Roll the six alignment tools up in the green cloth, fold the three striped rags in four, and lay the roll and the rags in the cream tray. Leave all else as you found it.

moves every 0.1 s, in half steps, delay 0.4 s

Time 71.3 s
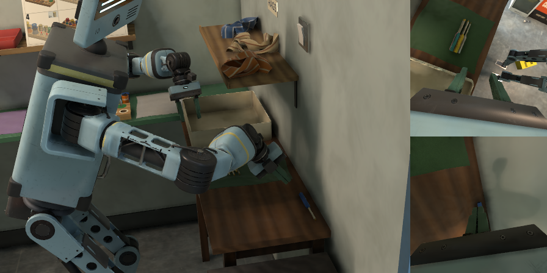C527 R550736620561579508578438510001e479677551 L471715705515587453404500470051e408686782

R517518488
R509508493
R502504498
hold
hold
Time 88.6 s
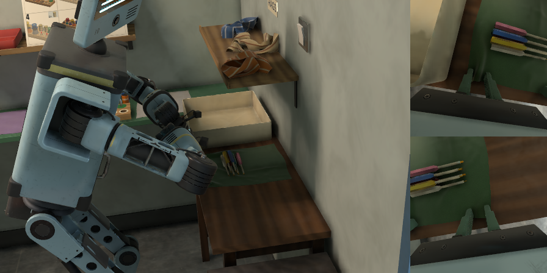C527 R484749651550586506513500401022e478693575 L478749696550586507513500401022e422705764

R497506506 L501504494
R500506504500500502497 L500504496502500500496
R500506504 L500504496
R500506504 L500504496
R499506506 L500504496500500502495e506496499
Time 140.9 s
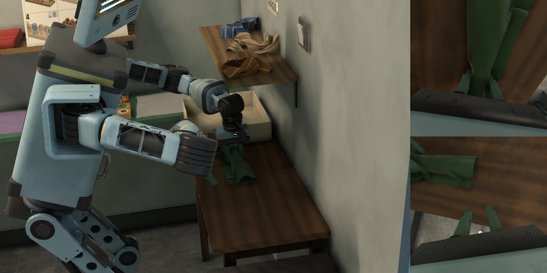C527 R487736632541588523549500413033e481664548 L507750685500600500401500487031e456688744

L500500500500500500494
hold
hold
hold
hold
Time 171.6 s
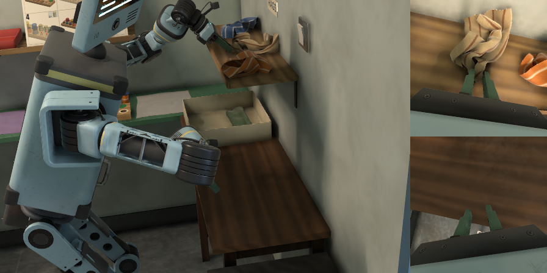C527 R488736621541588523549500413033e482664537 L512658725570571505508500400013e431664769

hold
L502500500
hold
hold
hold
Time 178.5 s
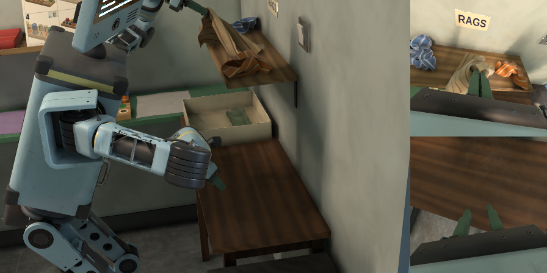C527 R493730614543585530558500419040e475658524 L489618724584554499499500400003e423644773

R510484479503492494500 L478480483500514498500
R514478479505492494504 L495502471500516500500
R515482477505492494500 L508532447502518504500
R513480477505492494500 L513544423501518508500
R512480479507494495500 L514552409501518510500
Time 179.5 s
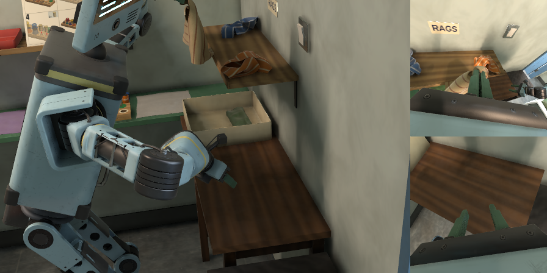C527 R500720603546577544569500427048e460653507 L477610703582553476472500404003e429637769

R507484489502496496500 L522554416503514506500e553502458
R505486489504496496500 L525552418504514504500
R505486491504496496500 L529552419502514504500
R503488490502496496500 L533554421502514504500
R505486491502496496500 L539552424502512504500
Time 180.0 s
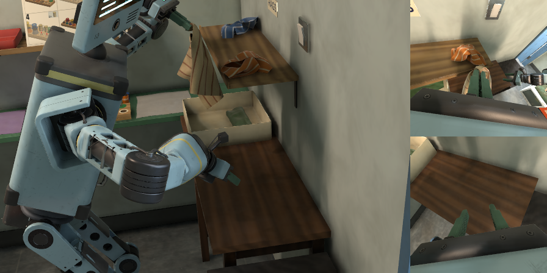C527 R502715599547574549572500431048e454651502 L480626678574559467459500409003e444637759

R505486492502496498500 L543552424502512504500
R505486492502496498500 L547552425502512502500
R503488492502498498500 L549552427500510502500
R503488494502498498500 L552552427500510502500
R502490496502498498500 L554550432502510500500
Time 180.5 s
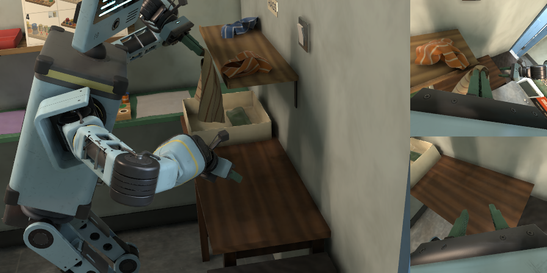C527 R503711597548570553575500433048e449650499 L490640656567562460448500414003e458643745

R500492498 L544540447502508500500
R500494500 L533528461e513510475
L518514482
L505504494
hold
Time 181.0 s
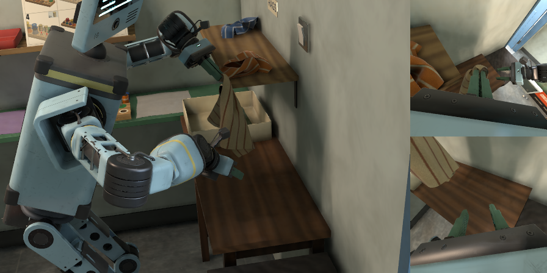C527 R504708595547568555576500435048e446650498 L503655637561564454440500420003e467652731

L500500502500502500500
hold
hold
hold
hold
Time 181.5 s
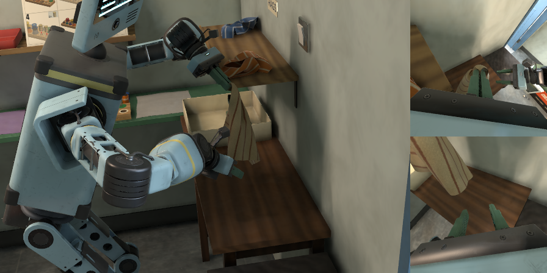C527 R504707595547568555576500435048e446650498 L506657633561564454439500420003e467652730

hold
hold
hold
hold
hold
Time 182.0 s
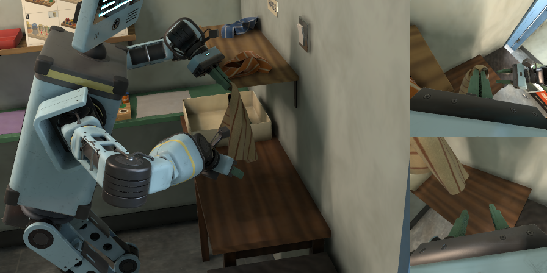C527 R504707595547568555576500435048e446650498 L506657633561564453439500421003e467652730

hold
hold
hold
hold
hold
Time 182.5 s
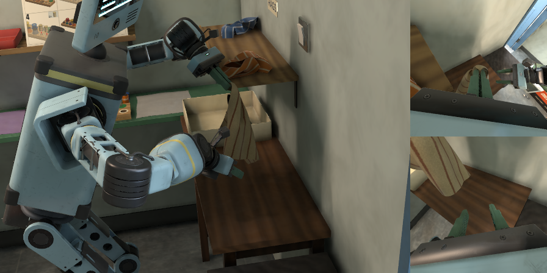C527 R504707595547568555576500435048e446650498 L506657633561564453439500421003e467652730

hold
hold
hold
hold
hold
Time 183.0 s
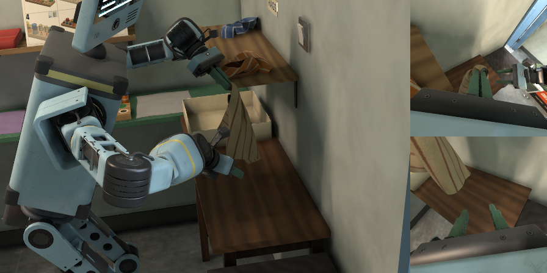C527 R504707595547568555576500435048e446650498 L506657633561564453439500421003e467652730

hold
hold
hold
hold
hold
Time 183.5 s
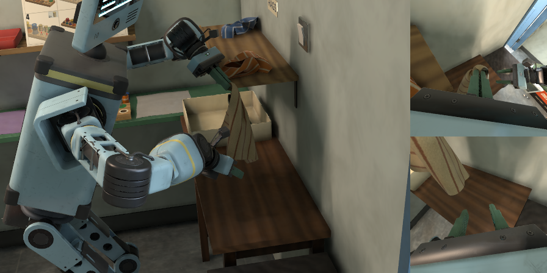C527 R504707595547568555576500435048e446650498 L506657633561564453439500421003e467652730

hold
hold
hold
hold
hold
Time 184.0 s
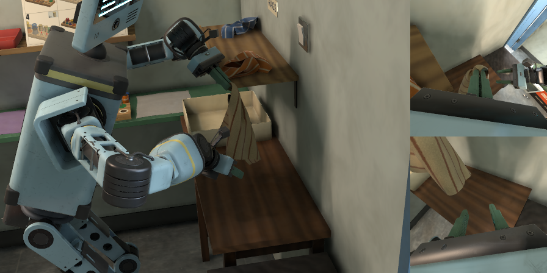C527 R504707595547568555576500435048e446650498 L506657633561564453439500421003e467652730

hold
hold
hold
hold
hold
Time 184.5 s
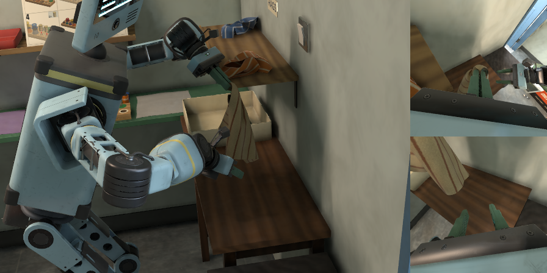C527 R504707595547568555576500435048e446650498 L506657633561564453439500421003e467652730

hold
hold
hold
hold
hold
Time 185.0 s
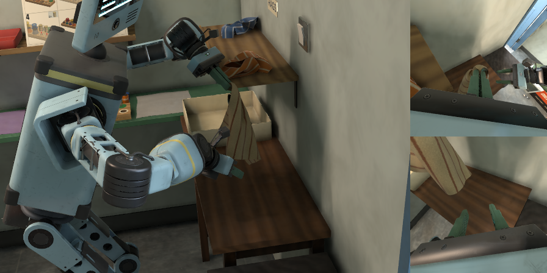C527 R504707595547568555576500435048e446650498 L506657633561564453439500421003e467652730

hold
hold
hold
hold
hold
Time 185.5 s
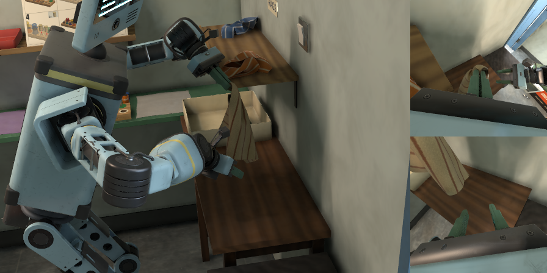C527 R504707595547568555576500435048e446650498 L506657633561564453439500421003e467652730

hold
hold
hold
hold
hold
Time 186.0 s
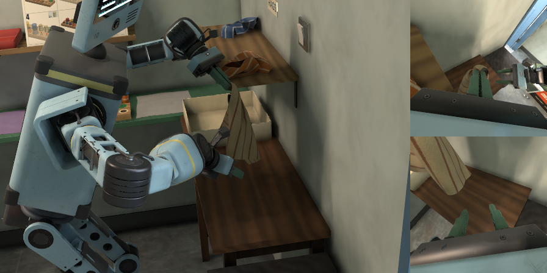C527 R504707595547568555576500435048e446650498 L506657633561564453439500421003e467652730

hold
L500500500500498500500
L500500498496494502500
R498498500502498498500 L500500498491490505500
R498494502 L502500500489486511500
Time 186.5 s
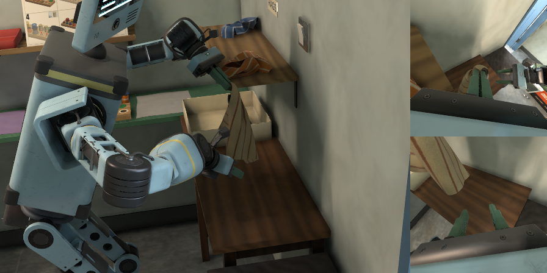C527 R504707595547568555576500435048e446650498 L506657633561564453439500421003e467652730

R498494504504498498500 L502498498485480512500
R498494504504498496500 L502498498482478514500
R498494504 L500500498482476514500
R498494504502498498500 L500500498482476514500
R498494504504496498500 L502500498482476514500
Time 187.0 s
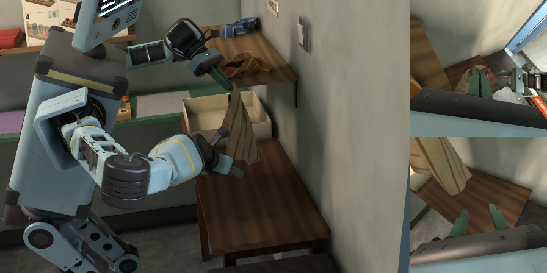C527 R504706596547567557577500436048e446650497 L506657633562565455449489415003e468653728

R498494502 L502500498482476514500
R498494502502498496500 L500500498482476514500
R496494504502498496500 L502500500480474516500
R496494504504498498500 L502500498480474516500
R498494504504498498500 L500500498480474516500
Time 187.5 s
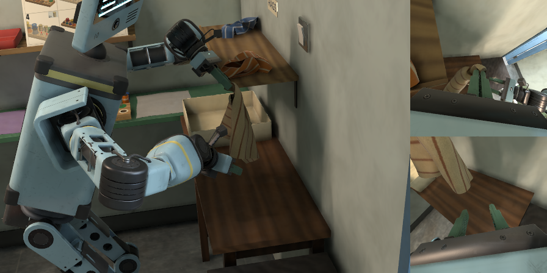C527 R503705596548564560578501438048e444650497 L507657632562566458472469409002e469655725

R498494504502498498500 L500500498482474516500
R498494504502498498500 L502500498482474516500
R498494502504498496500 L502500498480474514500
R498494502504498496500 L502500498480474514500
R498494504502498498500 L500500498482476516500
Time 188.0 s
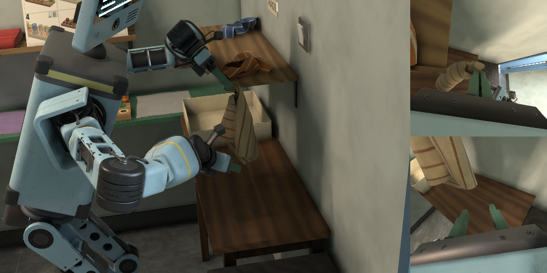C527 R502703597548561563579500439048e443651496 L507657632562568461500450413002e471657721

R498494504502498498500 L500500498482476516500
R498494504502496498500 L500500500480476514500
R498494504504498498500 L500500498480476514500
R498494504504498496500 L500500498482476514500
R496494504 L502500498482476514500
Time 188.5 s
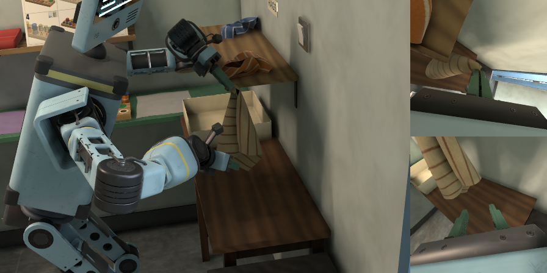C527 R502701598548558565580500440048e442651496 L507657632561571464528438426002e472660717

R498494504502498498500 L502500498482476514500e503500490
R498494504504498498500 L500500498482476514500e502488498
R498494502504498496500 L500500498484478514500e502482504
R498494502 L500500498487482511500
R498496502 L500500498491488507500
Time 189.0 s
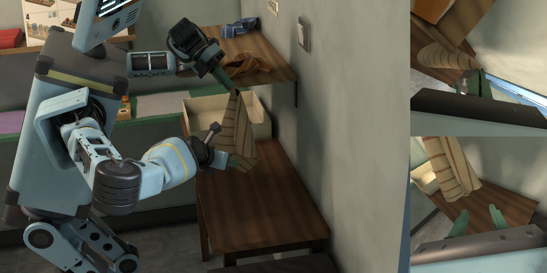C527 R501700599548555568582500442048e441652495 L508657631559573465551433447002e472662714

R500498502500498500500 L500500500496494504500
R500500500
hold
hold
hold
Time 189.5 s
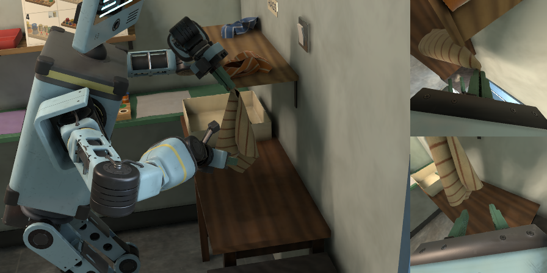C527 R500698600548553570582500443048e440652495 L508657631558574466564433462002e473660713

hold
hold
hold
hold
hold
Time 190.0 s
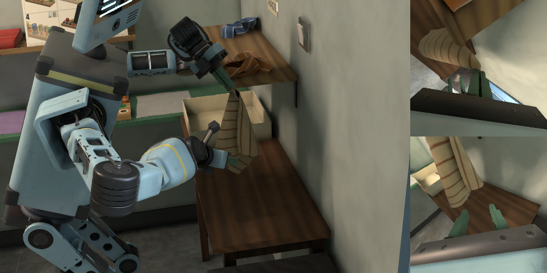C527 R500699600548553570583500444048e440652495 L508657631558574466564433462002e473660713

hold
hold
hold
hold
hold
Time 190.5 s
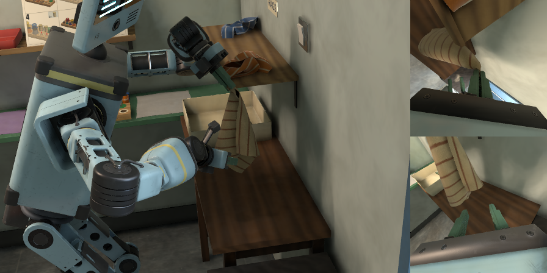C527 R500699600548553570583500444048e440652495 L508657631558574466564433462002e473660713

hold
hold
hold
hold
hold
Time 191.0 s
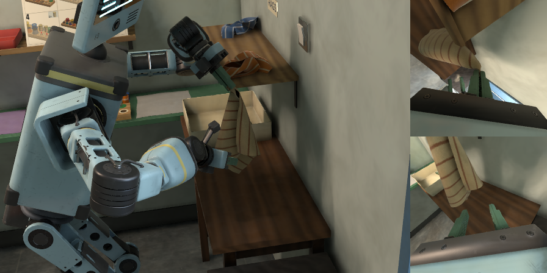C527 R500699600548553570583500444048e440652495 L508657631558574466564433462002e473660713

hold
hold
hold
hold
hold
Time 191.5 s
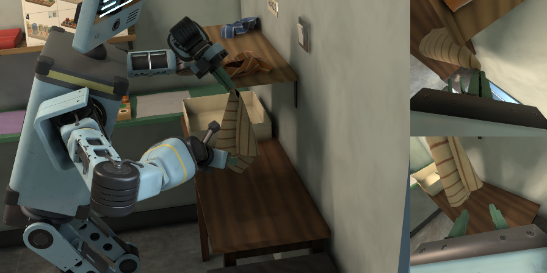C527 R500699600548553570583500444048e440652495 L508657631558574466564433462002e473660713

hold
hold
hold
hold
hold
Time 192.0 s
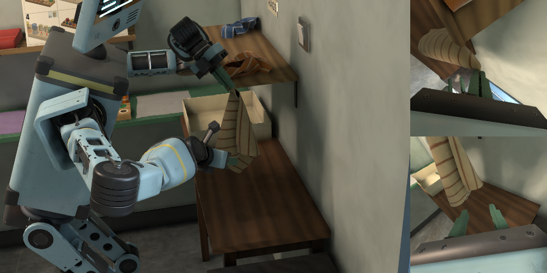C527 R500699600548553570583500444048e440652495 L508657631558574466564433462002e473660713

hold
hold
hold
hold
hold
hold
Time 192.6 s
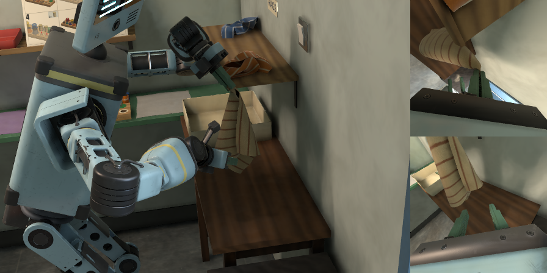C527 R500699600548553570583500444048e440652495 L508657631558574466564433462002e473660713

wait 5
R512504481496500504500 L496502496
R529508459489500507496 L491504493
R543512442485502508500 L485510486
R550514435483500512494 L480516482
R548514445485500512500 L471524475
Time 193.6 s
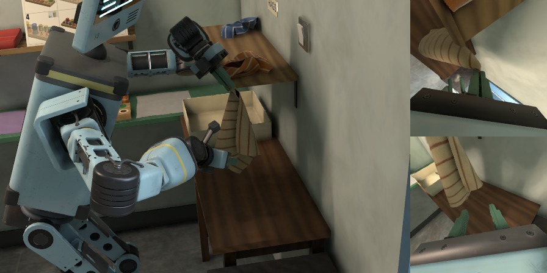C527 R501699599547554570583500444048e440652495 L508657631558574466564433462002e473660713

R547512459487500509500 L462530465500502502500
R542514468487500507500 L456536461
R539514474489500507497e527486513 L452542458500504500500
R534514480491500505500e525486513 L456546461500504500500
R532512485494500503500 L461550467500504500500
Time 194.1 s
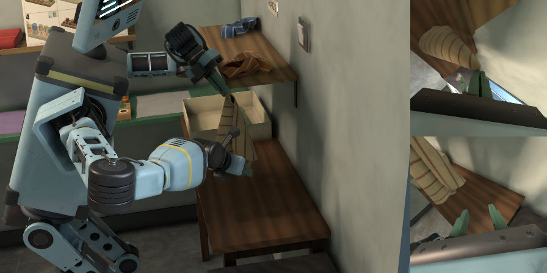C527 R512702585542566562583501444042e441649495 L502662626558574466564433462002e473663709

R527512491494502503500 L476552481
R522510498494502503500 L493550493
R518510502496502504500 L507550509
R518510502496502502500 L517554524
R516510504496502502500 L526556535e484530555
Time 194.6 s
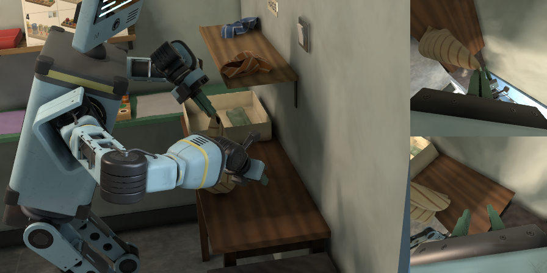C527 R522706579538573556583500444039e447647498 L490674616557574464563433460002e473670703

R513508506498502502500 L531556544
R512508503498502502500 L537558550
R512508503498502502500 L540560553
R511508505498502502500 L540558553
R509508505498502502500 L540556553
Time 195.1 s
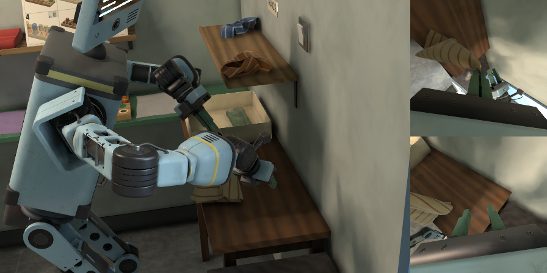C527 R527708579537577553582500442039e452645502 L494688621557574464563433460002e469678714

R509508505498502502500 L539556551
R509510505498502502500 L537554548e471514547
R511510509496502502500 L537554548502500502500
R511510511 L537556548504498504500
R509510513498500502500 L535556548503498506500
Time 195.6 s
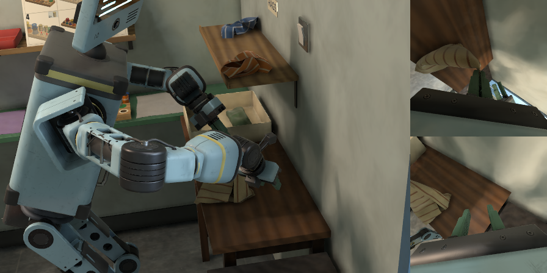C527 R530710581537578550581500441039e456645504 L505704635557574464563433460002e460687729

R509510513498500504500 L535554548503498506500
R508510515496502504500 L537552548503496506500
R508510517 L537552548503496506500e490500515
R506510515498500502500 L535548548503498506500
R506510515496500504500 L535542546504498504500
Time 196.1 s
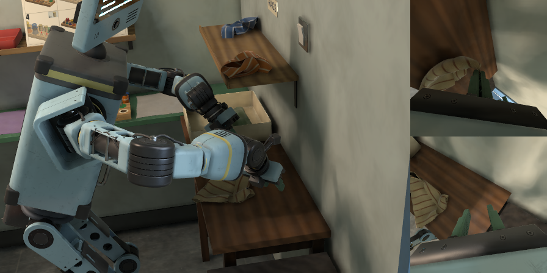C527 R533713583536580548580500440039e461644508 L515719648554577466566436459002e454690737

R506508515e520492520 L533538544
R505508513498500502500e516490518 L531532544
R505508511498500502500e514496516 L532530542
R505506513496500502500 L532524540
R503512512496502504500 L530528542
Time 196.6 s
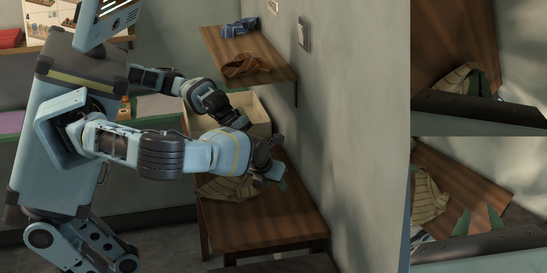C527 R535716588534583545580500440039e466643513 L525733661551581470570441459002e451690741

R505508513496502504500 L532522542
R503508510 L530522540
R503508510498498502500 L528518535
R501506508498498502500 L521512529
R501504506498500502500 L514506520
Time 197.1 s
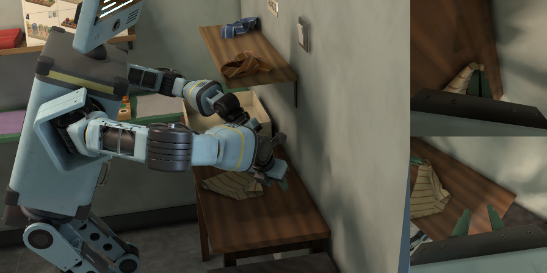C527 R536718591532585542579500439039e470642517 L533740672551581470570441459002e450691743

L509502511
hold
hold
R500500500
hold
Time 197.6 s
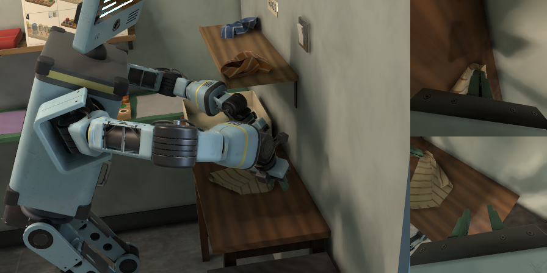C527 R537720593531586540579500439039e472642520 L539744680551581470570441459002e450691743

R502502504
R506506517498508504500
R510510533495516506500
R518518554493524507500e541498563
R522526571491530509500e549514580
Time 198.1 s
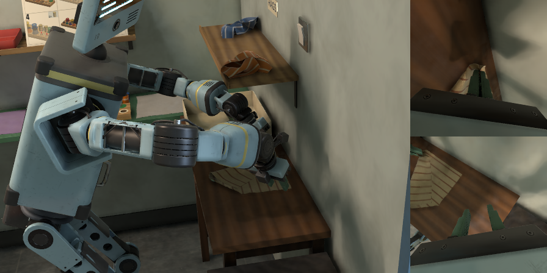C527 R537720593531586540579500439039e472642520 L539744680551581470570441459002e450691743

R523532579491534511500e553514601
R523536579490534513500
R522534577491532509500
R518538572493526507500
R517538566495520506500
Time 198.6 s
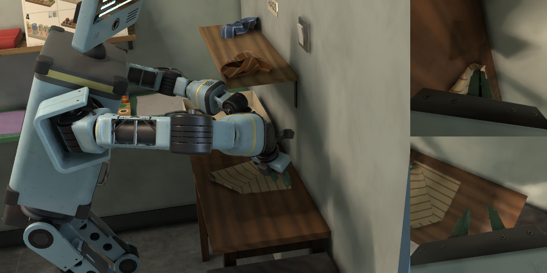C527 R542726608530591527563502422039e483643538 L539744680551581470570441459002e450690743

R514540558495514506500
R510542551
R509544547500502500500
R506544539
R503542528
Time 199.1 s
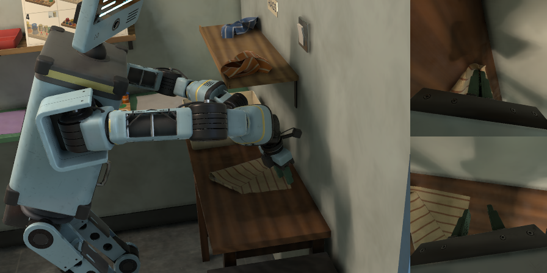C527 R547736627528595514544500410039e490651564 L539744680551581470570441459002e450690743

R502532514
R502524504
R500514500
R500508500
hold
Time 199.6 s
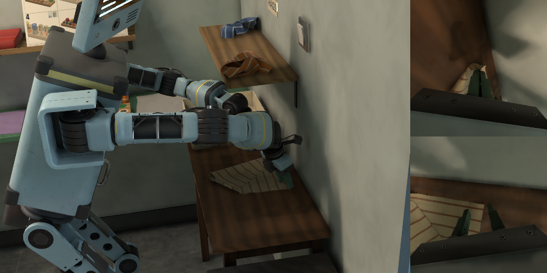C527 R548747636527595513543500410039e490661576 L539744680551581470570441459002e450690743

hold
R498510502498500500495
R498510504498500500489
R495510506
R498510502498500500494
R498510504
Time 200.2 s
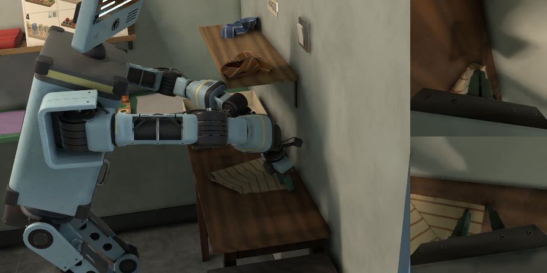C527 R549748636528595514543500410038e490662576 L539744680551581470570441459002e450690743

R496510502498500502494
R496510504
R496510504500500500494
R495510506500500500500
R496510504498500500497
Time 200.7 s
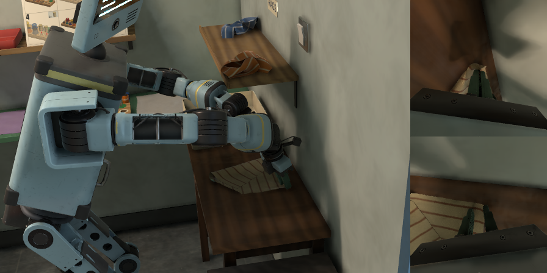C527 R548748638528595514544500410017e490662577 L539744680551581470570441459002e450690743

R495510506
R495510506
R493510507500500502500
R493510507
hold
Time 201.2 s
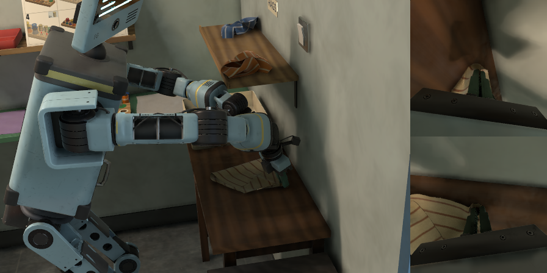C527 R547748639528595514543500410007e490662578 L539744680551581470570441459002e450690743

hold
hold
hold
hold
R496508502
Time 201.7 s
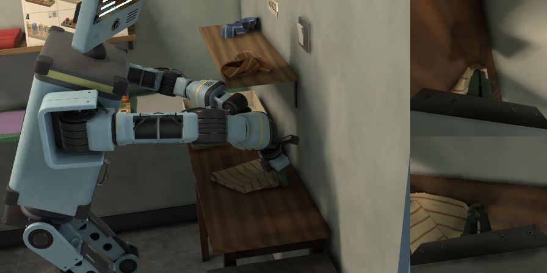C527 R547748640528595513543500410007e490662579 L539744680551581470570441459002e450690743

R496504500
R496500500 L500500500
R496494498 L498498500
R496488498500500500495 L498496500
R496482496 L496494500
R493482493 L492492499
R487478488e502470482 L486488498
R483472486 L482484498
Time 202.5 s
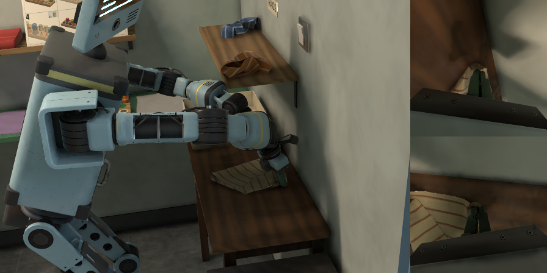C527 R546747640528595513543500410002e490660578 L539744680551581470570441459002e449690743

R483474488 L482484498
R485482490 L484488498
R493492493 L492494499
R496498498
L500502500
